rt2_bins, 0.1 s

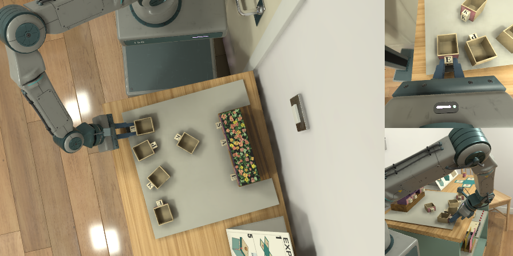R 449 -123 828, -10 70 -71, 99 13 -1, 20. Camera 559 80 2214, -7 0 -100, 9 100 -1

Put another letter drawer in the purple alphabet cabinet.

0 128 128 131 128 128 128 212
